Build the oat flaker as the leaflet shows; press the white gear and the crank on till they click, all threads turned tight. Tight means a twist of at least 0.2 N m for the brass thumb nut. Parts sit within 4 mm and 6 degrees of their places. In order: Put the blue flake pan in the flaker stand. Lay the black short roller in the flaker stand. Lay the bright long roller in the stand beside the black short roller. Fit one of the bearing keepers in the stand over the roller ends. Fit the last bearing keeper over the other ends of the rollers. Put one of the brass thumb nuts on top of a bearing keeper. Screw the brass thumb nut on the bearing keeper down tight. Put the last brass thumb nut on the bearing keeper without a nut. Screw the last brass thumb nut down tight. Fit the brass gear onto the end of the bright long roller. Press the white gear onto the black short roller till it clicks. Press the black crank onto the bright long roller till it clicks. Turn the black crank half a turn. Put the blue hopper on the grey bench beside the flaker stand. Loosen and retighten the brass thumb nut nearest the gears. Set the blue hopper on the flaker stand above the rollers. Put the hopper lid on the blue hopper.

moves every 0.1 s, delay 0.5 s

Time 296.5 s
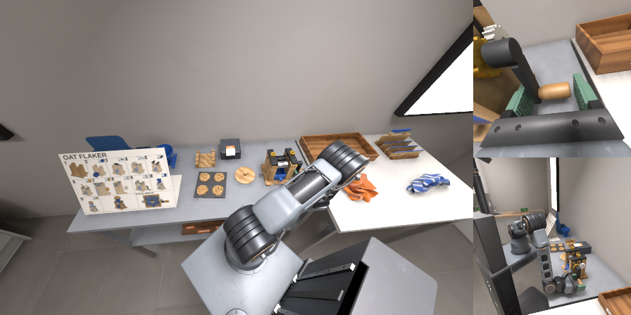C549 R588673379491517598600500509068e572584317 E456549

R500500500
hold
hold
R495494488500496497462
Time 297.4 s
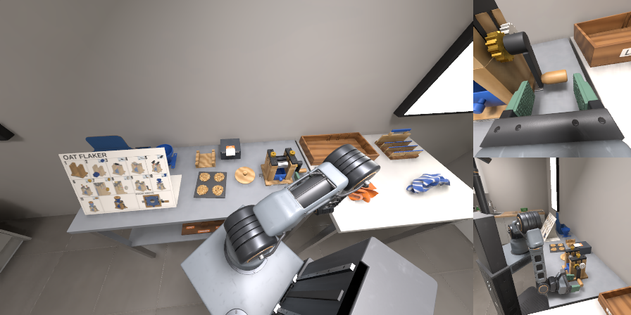C549 R587671371489517598599498511068e573582312 E456549

R462464487505475478500
R463462494506474478500
R465461501507473479500
R466462506508473479500
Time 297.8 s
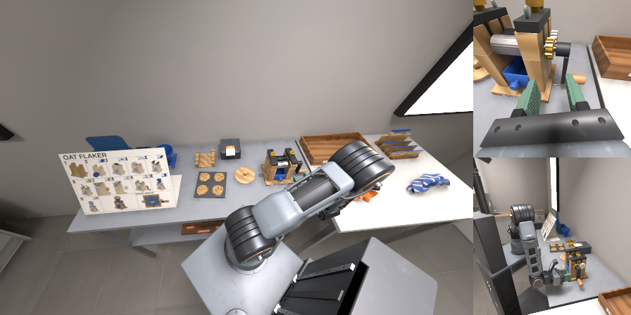C549 R574661362468521592589474537036e569570306 E456549

R466466510510473479500
R466471512511473480500
R463478513512472480500
R461485512513471481500
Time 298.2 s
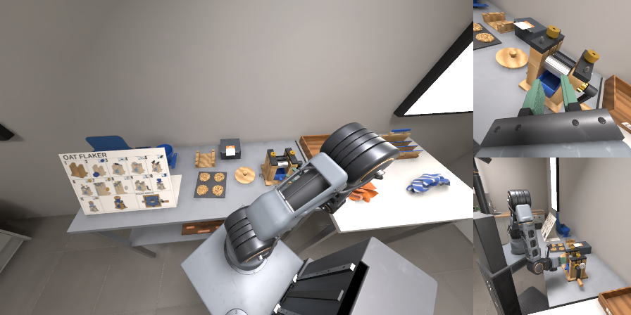C549 R560648358447528580563449559030e559558304 E456549

R459493510514470481500
R458500509515470481500
R457506509516469483500
R457510510517468483500
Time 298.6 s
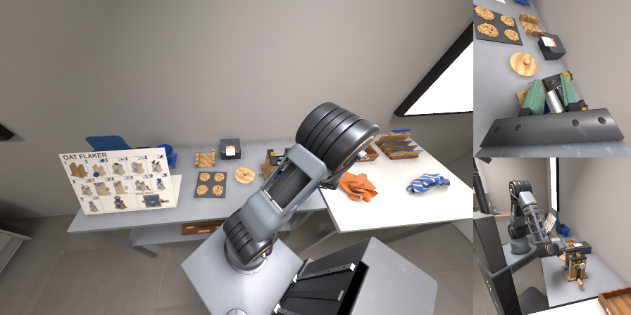C549 R543633363427539557511425565030e540546305 E456549

R459513511518468484500
R460514511518468485500
R462515511518467486500
R463514512519467488500
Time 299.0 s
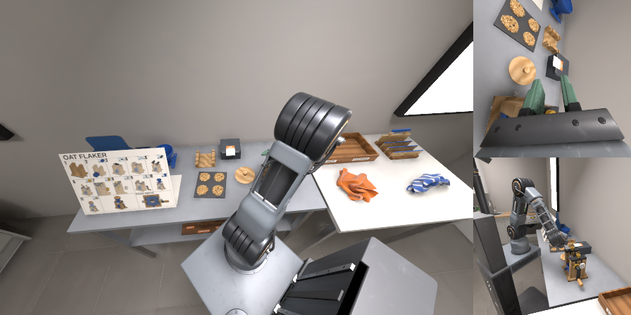C549 R525632367420551532463416541030e530544309 E456549

R464513514519466489500
R464512515519466489500
R465510515519466490500
R465509515519465491500
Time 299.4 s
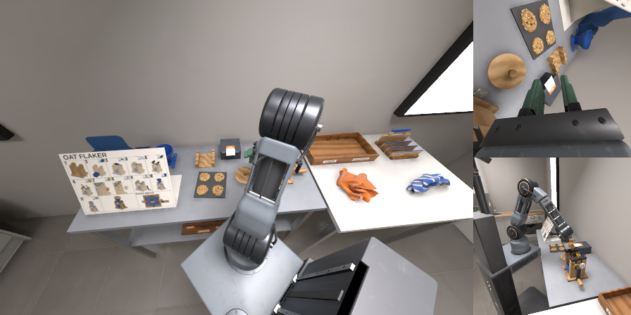C549 R508638372424564508435424493030e523545316 E456549

R466508515518465491500
R466506515518466492500
R464505515518465493500
R464504514518465494500
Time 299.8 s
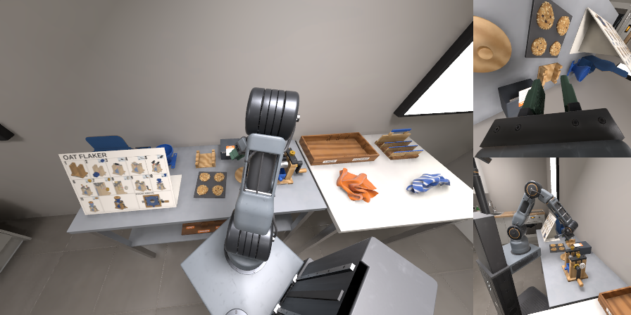C549 R492644378435576491442444441030e515547323 E456549

R463502514518464494500
R463500513517464494500
R462500512517464494500
R461500512517464495500
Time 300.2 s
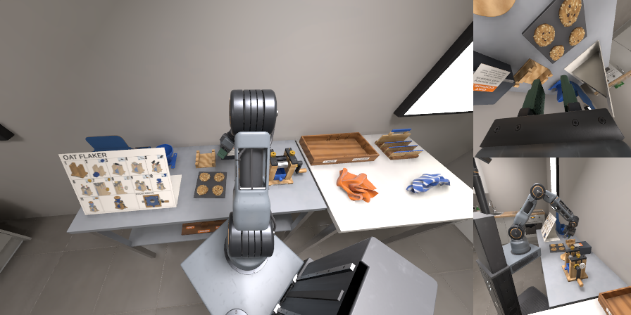C549 R478647385452586484478470407030e506550328 E456549

R461499511516464495500
R461498511516464495500
R460498511516463495500
R460498510516464494500
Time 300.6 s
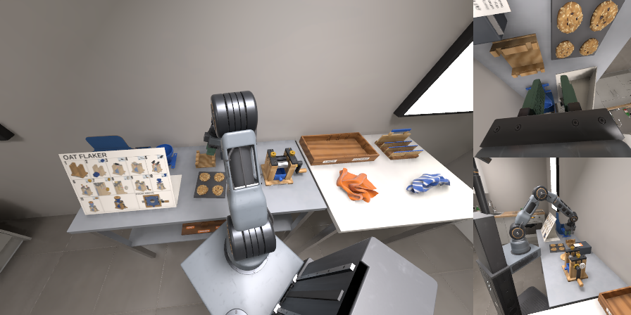C549 R462647390470594486529495404030e496553330 E456549

R460498510516464494500
R460498509516463494500
R459497510516463494500
R460498509515464494500
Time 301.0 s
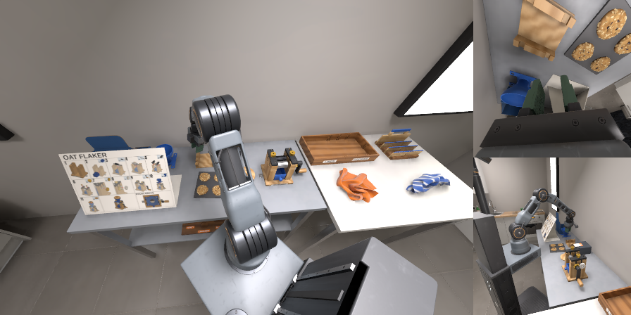C549 R447647395481598495570510429030e488556331 E456549

R461498509515465494500
R464498508514468495500
R474498506510477497500
R485499503506486498500
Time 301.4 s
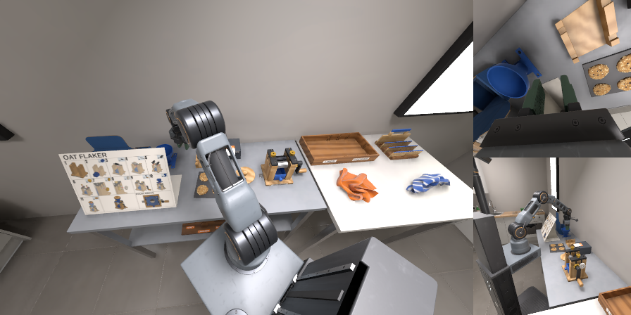C549 R427645399490599512598512487030e476561331 E456549

R493499502503494499500
hold
hold
hold
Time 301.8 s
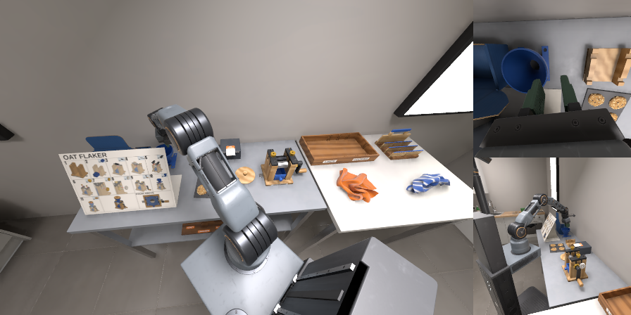C549 R414645403489596526595503530030e470565330 E456549

hold
R500515502
R499529504500501500500
R499532505
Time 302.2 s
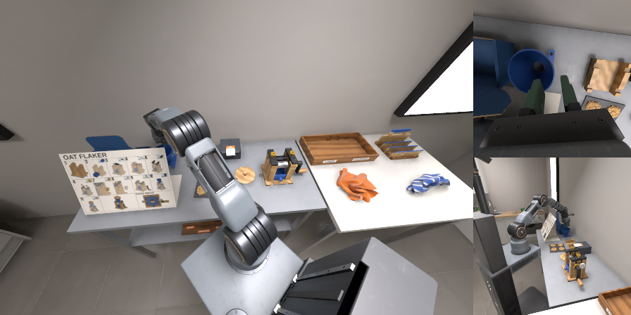C549 R411644403488595528593500538030e468566330 E456549

R499524505500501500500
R499519505
R498517505
R498511503
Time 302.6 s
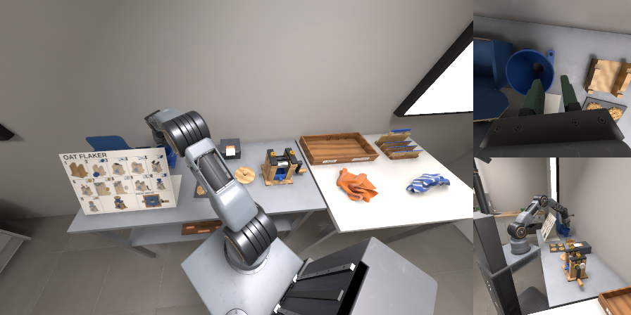C549 R410651404488595528593500537030e467569332 E456549

hold
hold
hold
R500500500500500500470
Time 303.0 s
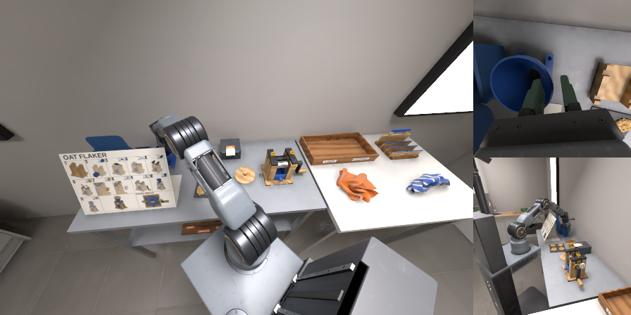C549 R410660406489595528593500536030e465575335 E456549

hold
hold
hold
hold
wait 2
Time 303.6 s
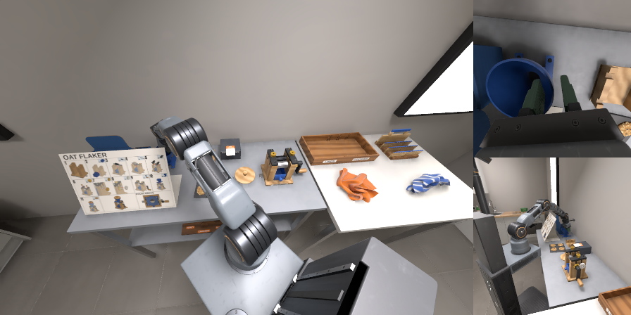C549 R410661407489595528593500536030e464576335 E456549

hold
hold
hold
R501484500
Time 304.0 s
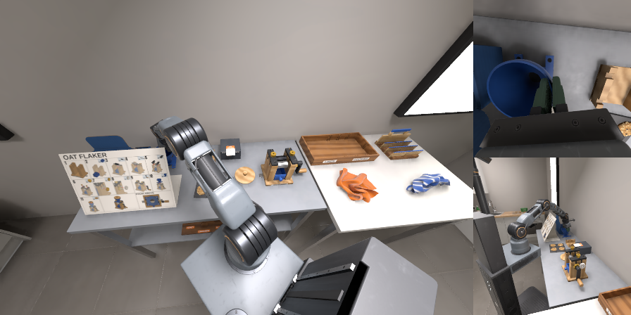C549 R410661407489595528593500536006e464576335 E456549

R504469500500501500500
R519464499500506500500
R535468498500512500500
R545469498500515500500
R548470497500516500500
R548471497500516500500
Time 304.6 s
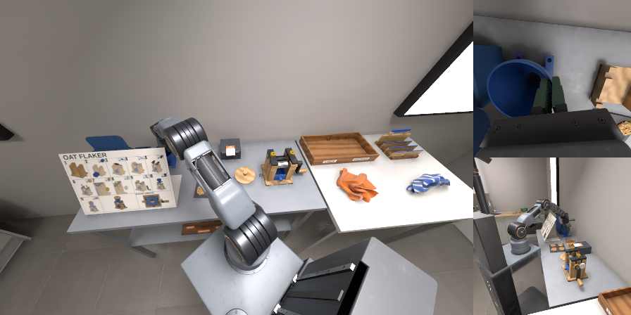C549 R410656407489595529593500536006e466573334 E456549

R548471498499516500500
R549471498499516500500
R549471497500516500500
R549471497500516500500
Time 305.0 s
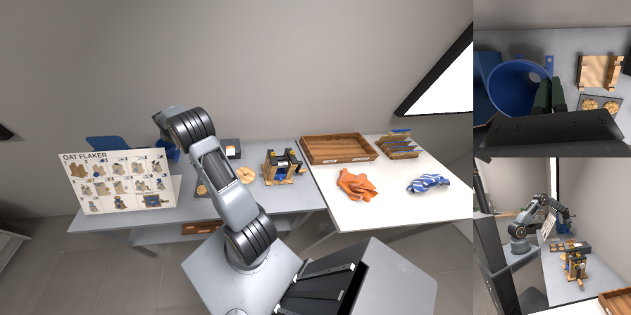C549 R425643406494595530598500520006e476559328 E456549

R549472496500516499500
R551475495500516499500
R552478493500516500500
R553482491500517500500
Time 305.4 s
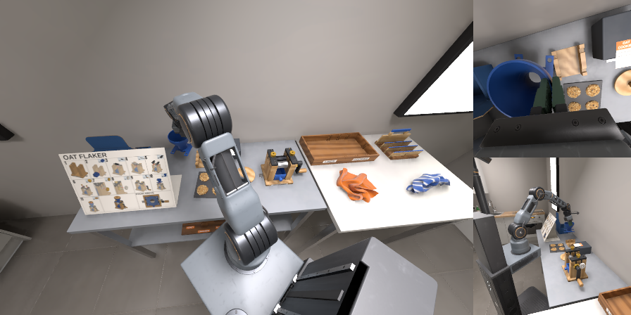C549 R446631404500595530600501496006e487550321 E456549

R554486489500516500500
R554490487499516500500
R555493485499517500500
R554494484500516499500
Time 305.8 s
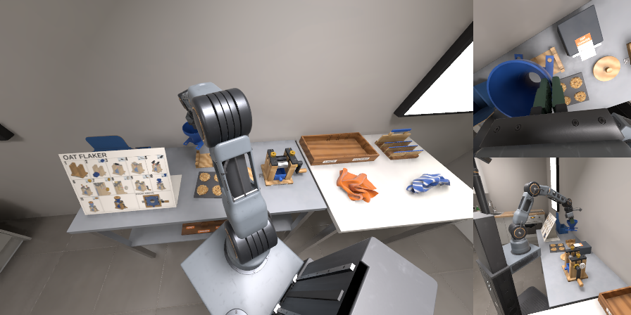C549 R467619402508595530596500473006e496543314 E456549

R554494483500516499500
R554493482500516500500
R554492483500517500500
R554492481500517499500
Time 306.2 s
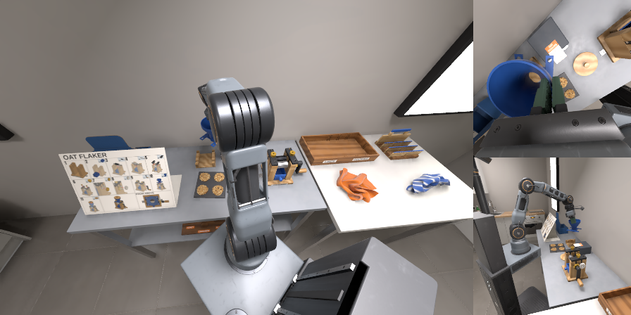C549 R490614397514595527587501451006e503539306 E456549

R552493480500516499500
R552492479500516500500
R552492478499516500500
R551496477499515499500
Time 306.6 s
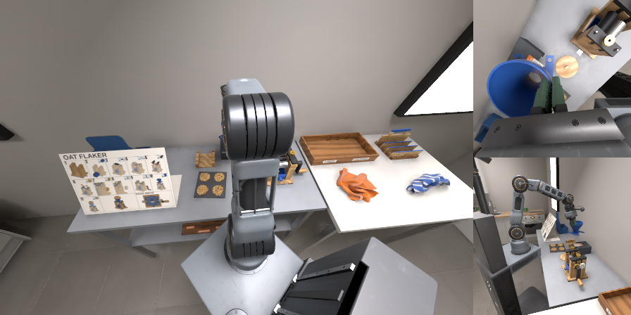C549 R512611389520595523573501432006e508537298 E456549

R549502477500515499500
R546512478500514500500
R541519481500512500500
R528518487500508499500
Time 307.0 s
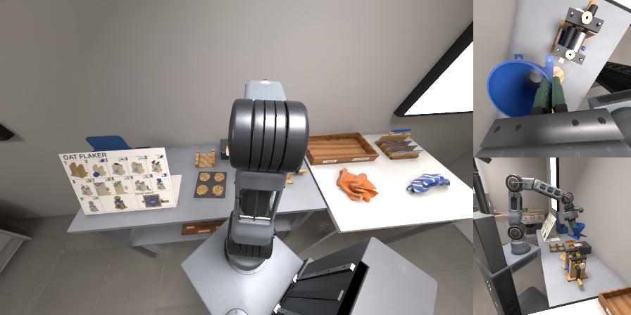C549 R535608380525595517555501416006e510537292 E456549

R516511492500505499500
R507505496
hold
hold
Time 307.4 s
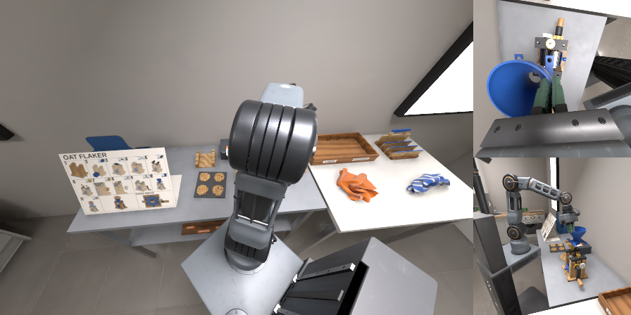C549 R554611371527596511536500407006e512537292 E456549

R500500500
hold
hold
R500504499
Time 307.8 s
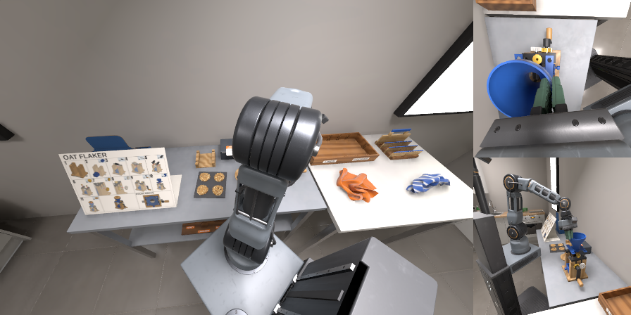C549 R561615368529595509530500405006e513537292 E456549

R500507499500499501500
R500509498
R499510498500499500500
R499512499500499500500
R499513500
R500512500
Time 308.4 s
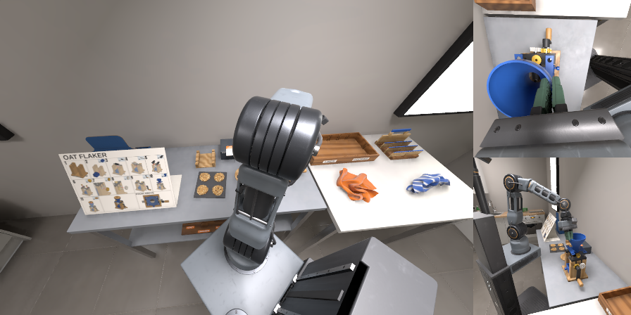C549 R561617367529595509531500405006e513537293 E456549

R500508500
R500508500
R500508500
hold
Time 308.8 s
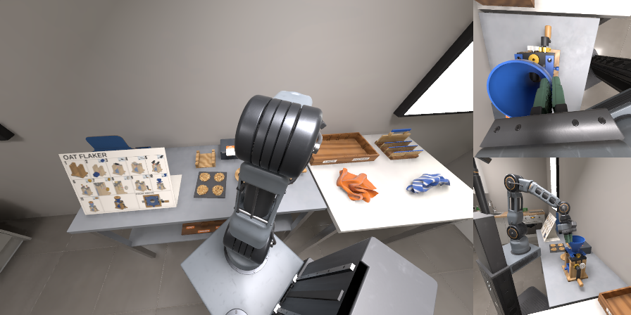C549 R561622367528596509532500405006e514537294 E456549

hold
R500502501
R501496501499501500500
R501490502
R501486501
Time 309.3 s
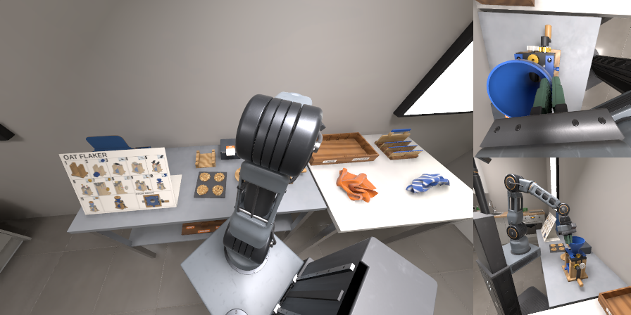C549 R561622367528595510532501405006e514537295 E456549

R500485501500501500500
R500486502
R500491501
hold
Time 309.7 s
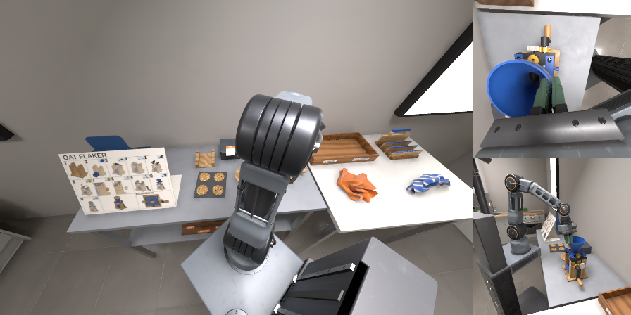C549 R561620367528595509531500405006e514537294 E456549

hold
hold
R500503500
R500506499501499500500
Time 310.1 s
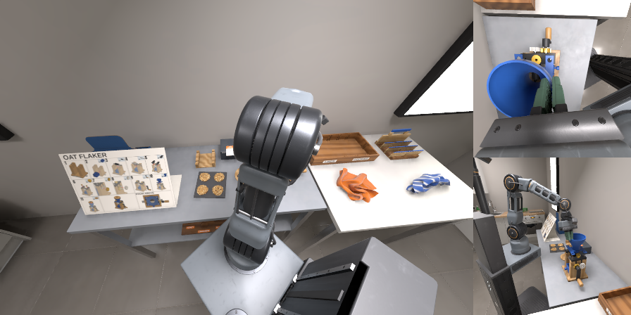C549 R561615368528596509530500405006e513537293 E456549

R499507498501498500500
R499507497500498500500
R500510499
R500514500
R500512500
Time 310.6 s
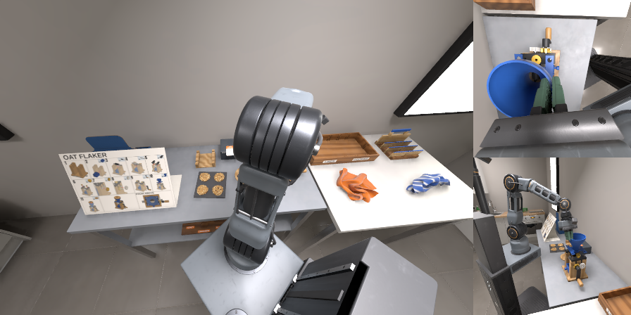C549 R561617367528595509531500405006e513537293 E456549

R499508500
hold
R500505500
hold
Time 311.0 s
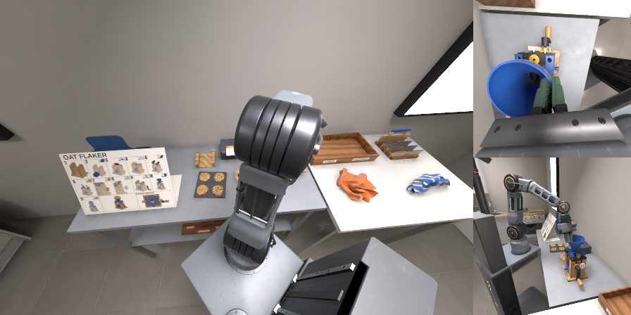C549 R561621367528595509532500405006e514537294 E456549

hold
R500503500
R500501500499501499500
R500499501499502500500
R500498501
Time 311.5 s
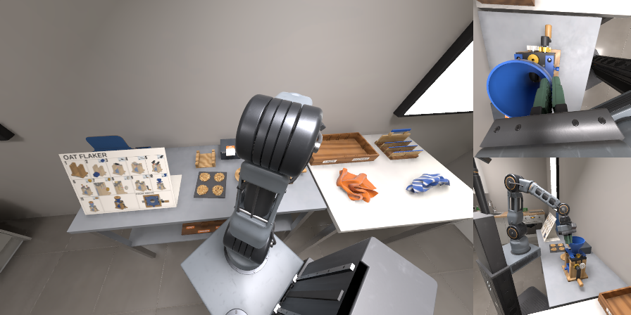C549 R561622367528595510532501405006e514537295 E456549

R500498501500501500500
hold
R500499500
hold
hold
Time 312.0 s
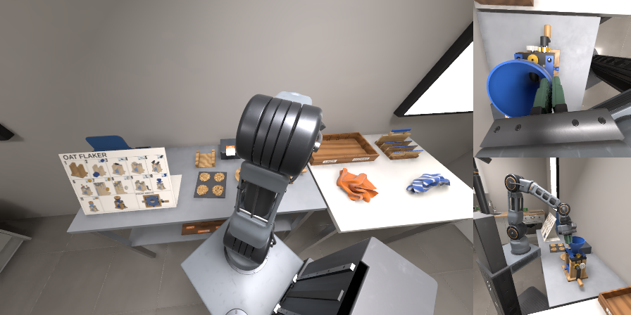C549 R561622367528596509531500405006e514537295 E456549

R500502500
R500504500
R500504500
R500505500500500499500
R500507500
R500509500
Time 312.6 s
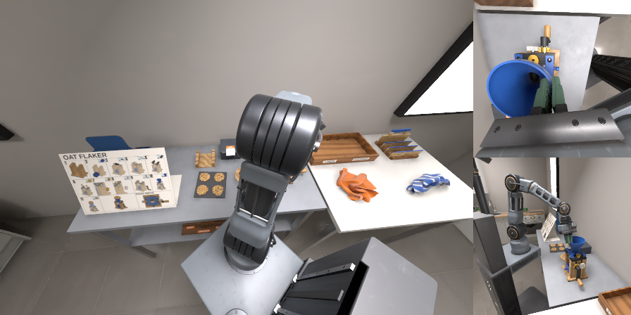C549 R561622367528596509530500405006e514537295 E456549

hold
hold
R500504500
R500499500
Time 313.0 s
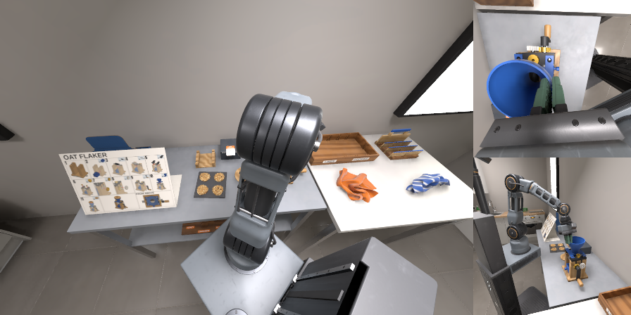C549 R561622367528595509531500405006e514537295 E456549

R500494500500500500500
R501487499501501500500
R503479492501507500500
R506475484500514500500
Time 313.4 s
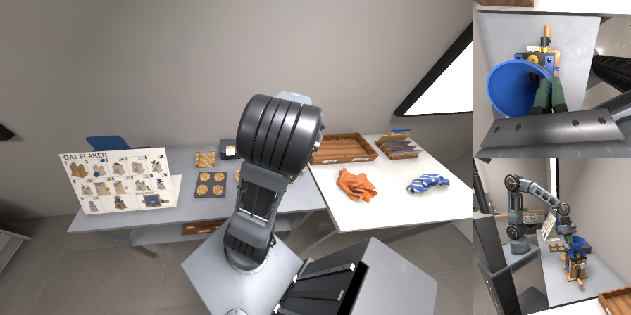C549 R561622367529595509531500405006e514537295 E456549

R516482472500524500500
R526493464499534500500
R531504463499538501500
R532512466499538500500
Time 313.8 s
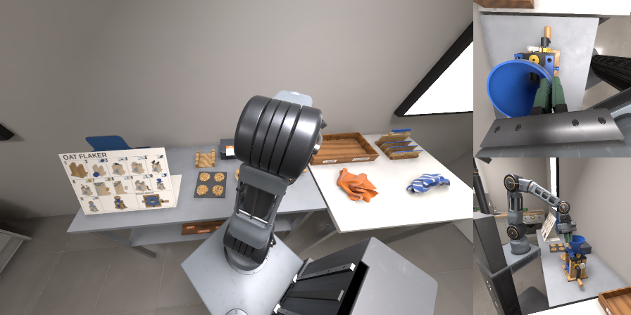C549 R561617366529595509527501404006e513537292 E456549

R528525471499528500500
R523538476500518500500
R517547482500508500500
R512551486
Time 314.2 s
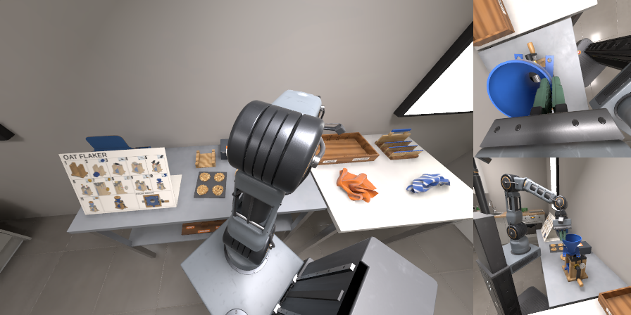C549 R570613352529596495482500402006e513536289 E456549

R510552488
R509551488
R508546489
R506538492
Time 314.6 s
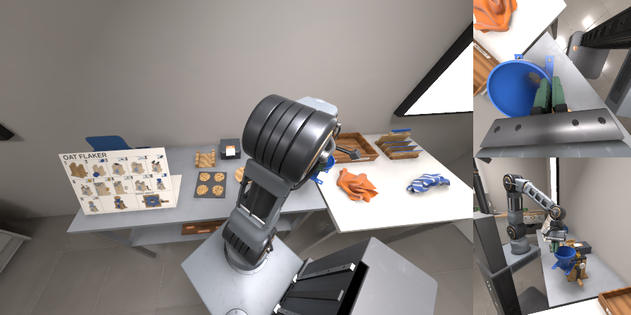C549 R581628342526596486454499411006e519538295 E456549

R503531495
R501524498
R500515500
R499508500
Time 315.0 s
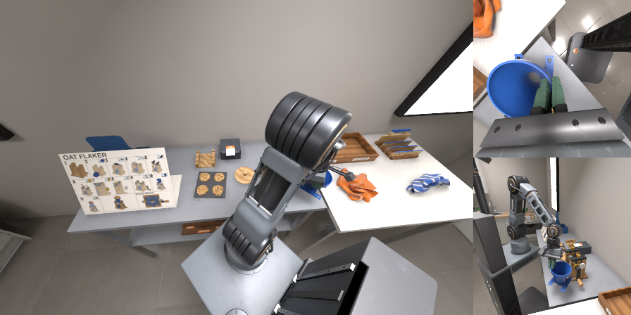C549 R585649336526596485454499411006e529541303 E456549

R499505500
R500504500
R500503501
R500501500
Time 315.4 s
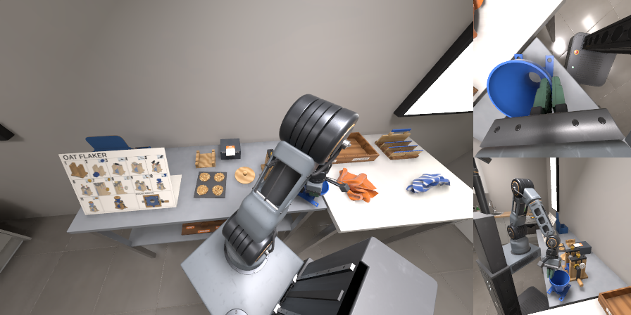C549 R586659335526595485454499411006e535545308 E456549

hold
hold
R500502500500500500530
hold
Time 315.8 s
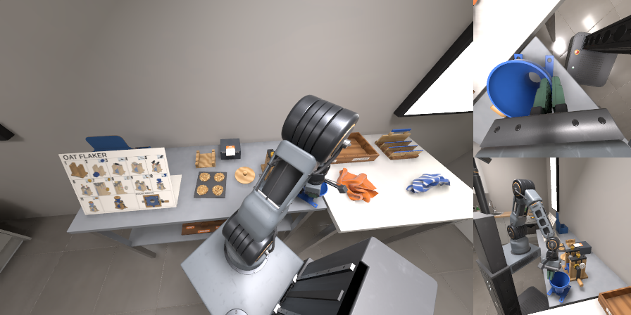C549 R586661335526595486454499411006e536546309 E456549

hold
R500502500
hold
hold
hold
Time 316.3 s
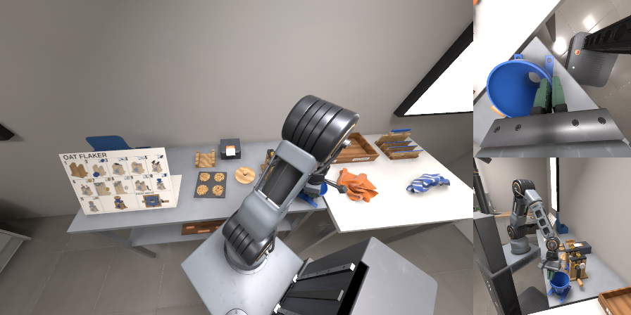C549 R586661335526595486454500411006e537546309 E456549

R500498500
R500486500
R499475502500503500500
R496473510502514500500
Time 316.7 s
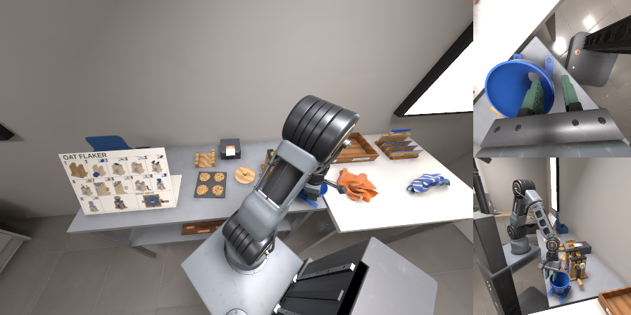C549 R586662335526595486454499411036e537546309 E456549

R493478518504526500500
R492483525505534499500
R491485527506537499500
R491484527507538499500
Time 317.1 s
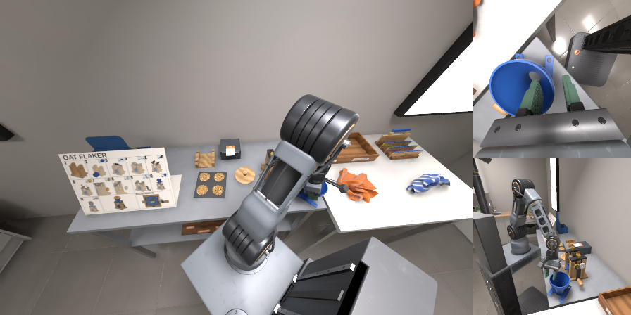C549 R586656336526595485453499412036e534544306 E456549

R493483526507538500500
R494484523506538500500
R495484521506539500500
R495484520506539499500
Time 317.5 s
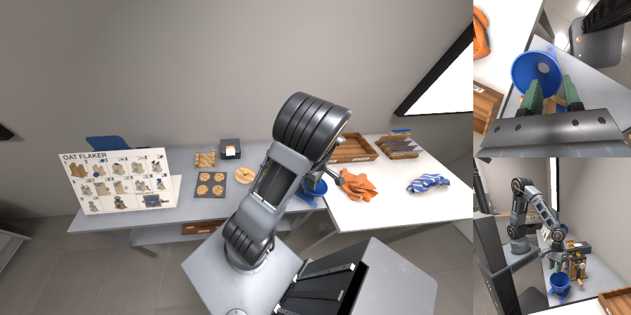C549 R582648345519596482419506442036e531543308 E456549

R494485520506538499500
R492486522507538499500
R489487524507538499500
R486491527507538499500
